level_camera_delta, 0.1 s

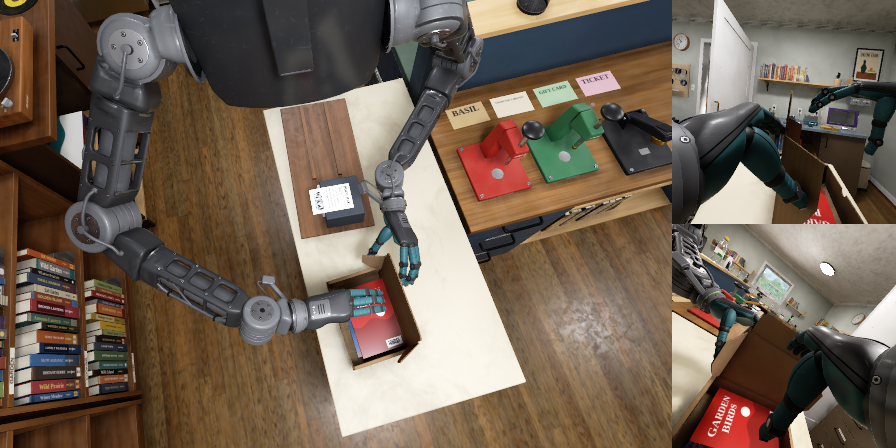R 21 857 122, 49 87 8, 86 -49 16, 96, tips 15 -20 119, 21 113 120, 4 113 121, -12 114 118. L 102 896 211, -33 55 -77, -60 50 62, 96, tips 15 12 123, 21 -105 124, 4 -106 125, -13 -107 122. Camera 1065, -2 94 34, 100 2 0

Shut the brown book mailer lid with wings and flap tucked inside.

R496476500500505503499t500500500m500500500r500500500 L500500500500500500500t501499500i500500500m500500500
